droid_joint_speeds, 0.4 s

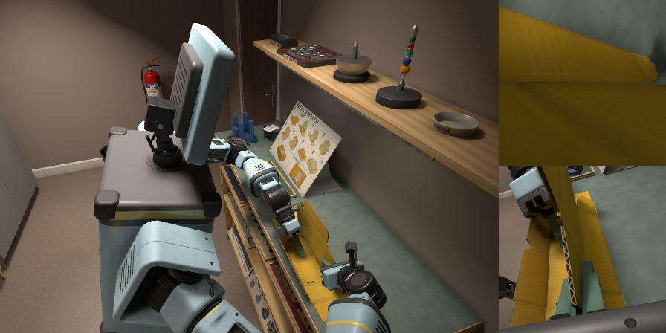R joints 70 54 -70 102 120 -50 -66, 448 -125 80, 0 86 -52, 100 0 1, 3. L joints 80 33 -91 112 57 -42 84, 417 -21 16, 21 -65 -73, -8 -76 65, 0. Torso joints 489. Base. Camera 79 -664 848, 21 81 -55, 96 -27 -3

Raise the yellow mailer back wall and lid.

[0.00, 0.02, -0.01, 0.04, -0.03, 0.03, 0.03, 0.97, 0.00, 0.00, 0.00, 0.00, 0.00, 0.00, 0.00, 1.00, 0.000, 0.000, 0.000, 0.000]
